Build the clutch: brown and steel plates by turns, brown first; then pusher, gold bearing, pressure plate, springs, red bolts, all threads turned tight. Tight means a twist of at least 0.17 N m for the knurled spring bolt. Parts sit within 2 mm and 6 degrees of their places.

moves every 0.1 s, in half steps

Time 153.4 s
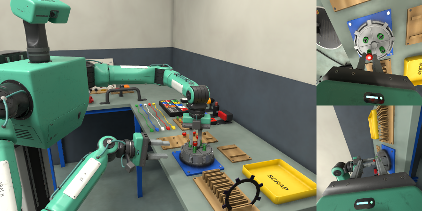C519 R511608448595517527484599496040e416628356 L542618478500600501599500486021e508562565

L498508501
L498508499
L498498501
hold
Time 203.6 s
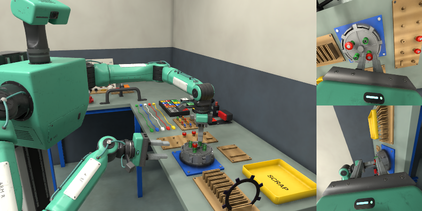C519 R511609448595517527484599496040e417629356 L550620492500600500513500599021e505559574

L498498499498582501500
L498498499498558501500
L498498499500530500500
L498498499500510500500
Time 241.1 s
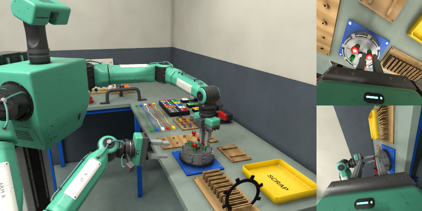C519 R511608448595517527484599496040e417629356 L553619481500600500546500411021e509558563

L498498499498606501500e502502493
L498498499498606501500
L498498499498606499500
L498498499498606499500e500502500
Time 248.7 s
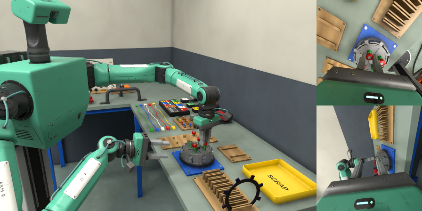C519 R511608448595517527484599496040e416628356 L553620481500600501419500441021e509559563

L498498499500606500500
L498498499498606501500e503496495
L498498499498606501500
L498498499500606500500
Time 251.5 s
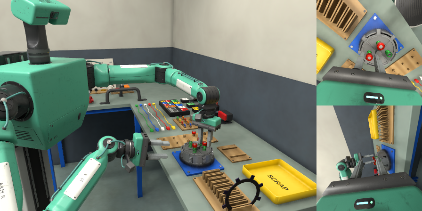C519 R511608448595517527484599496040e417629356 L553620481500600500419500558031e509559563

Re502498499 L498498501502394499500
L498496499502396499500
L498496499500396500500
L496500501500394500500
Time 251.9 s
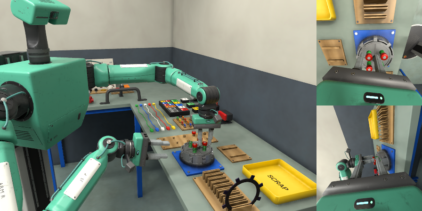C519 R511608448595517527484599496040e417629356 L553620481500600500402500482031e509558563

L499498502500394500500
L498498501500394500500e502502493
L498498501500394500500
L498498499500394500500
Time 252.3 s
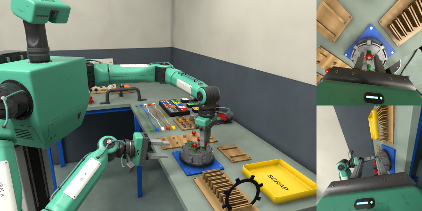C519 R511608448595517527484599496040e416628356 L553620481500600500446500416031e509559563

Re504500499 L498500501500394500500e501500496
L498498501500394500500
L498496501500394500500
L498498499502394499500e501502496
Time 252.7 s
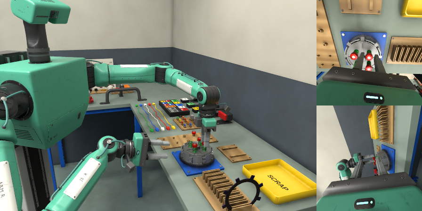C519 R511608448595517527484599496040e416628356 L553620481500600500513500401031e509559563

L498498501502394499500
L498498501499396498500
L498498501499394498500e500500500
L496498501500398500500
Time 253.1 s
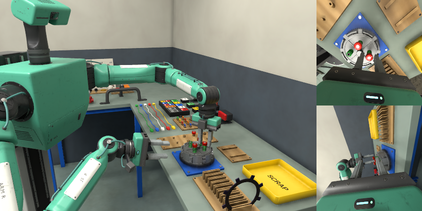C519 R511608448595517527484599496040e417629356 L553620481500600500586500449031e509559563

L498496499500418500500
L498498499500440500500
L498500501500468500500
hold
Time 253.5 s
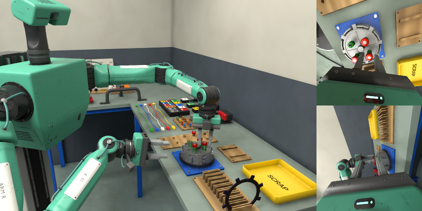C519 R511608448595517527484599496040e417629356 L553620481500600500599500485031e509560563

L498498501
L498498499500500500484
hold
L498498501
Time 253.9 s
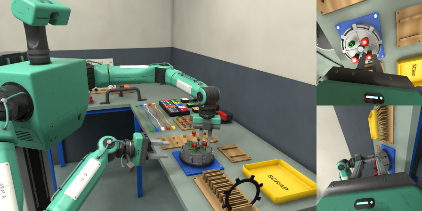C519 R511608448595517527484599496040e417629356 L553620481500600500599500485021e509560563

hold
L498498501500504500500e502494493
L498498501500522500493
L498498501500546500504
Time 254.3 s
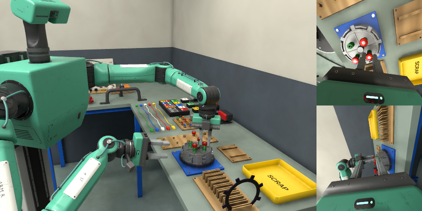C519 R511608448595517527484599496040e416628356 L553620481500600500596500473021e509559563

L498498501500574500500
L498498501500596500500e500498500
Re502504501 L498498501500604500500
L498498501500606500500
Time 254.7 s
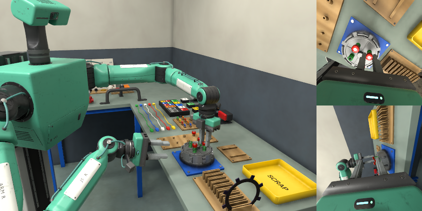C519 R511608448595517527484599496040e417629356 L553620481500600501555501416021e509558563

L498498501500606500500
L500498500500606500500
L500498500498604501500
L500498500498604501500e501496498
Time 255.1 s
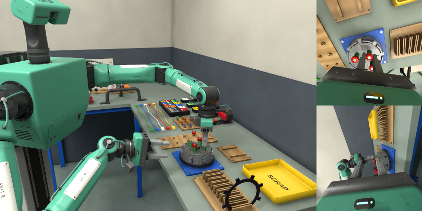C519 R511608448595517527484599496040e416629356 L552620481500600500477500403021e509559563

L499498498500606500500
L499498498500606500500
L499498498500606500500
L499498498498604499500e500498500
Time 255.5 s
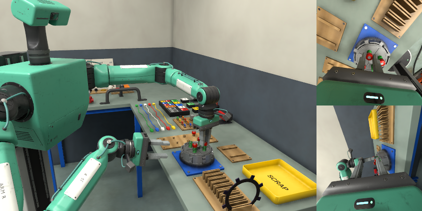C519 R511608448595517527484599496040e417630356 L553620482500600501414501449021e509559563

L499498498498606501500
L498498499500606500500
L497498497500606500500e501500496
L497498497498606501500
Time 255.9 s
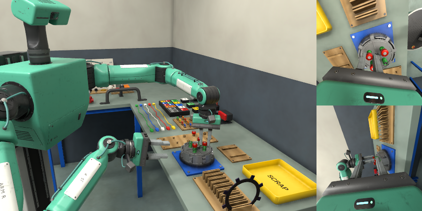C519 R512608448595517527484599496040e417629356 L553620482500600501404500527021e509559563

L497498497498606501500
L497498497500606500500e501502496
L497498497500606500500
L495498497500606500500e502498493
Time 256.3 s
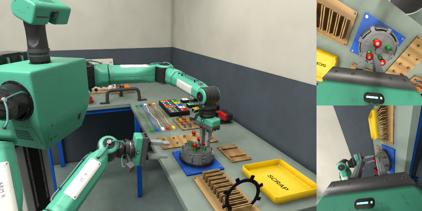C519 R511608448595517527484599496040e416629356 L553620481500600501453500588021e509559563

L495498497498606501500
L495498497498606501500
L496498499500606500500e501498498
L496498499500602500500
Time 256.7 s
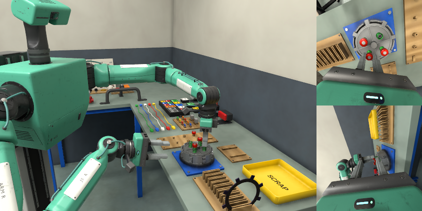C519 R511609448595517527484599496040e417629356 L553620481501600500531499595021e509558563

L496498499500584500500
L496498499500560500500
L496498499501532502500
hold
